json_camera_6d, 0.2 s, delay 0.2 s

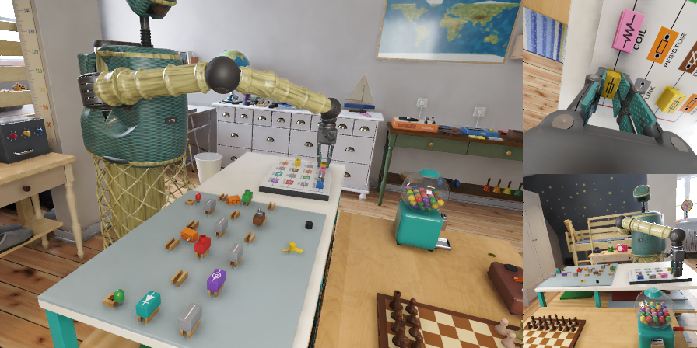R 271 -52 1323, -4 94 35, -97 -12 22, 22. Base. Camera 441, 5 -94 -34
{"arm": {"position": [0.271, -0.052, 1.323], "rotation": [-0.247, 0.328, -0.912, -0.968, -0.125, 0.217], "gripper": 0.022}, "base": [0.000, 0.000, 0.000]}

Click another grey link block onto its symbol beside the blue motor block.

{"arm": {"position": [0.271, -0.054, 1.324], "rotation": [-0.247, 0.327, -0.912, -0.968, -0.125, 0.218], "gripper": 0.038}, "base": [0.000, 0.000, 0.000]}
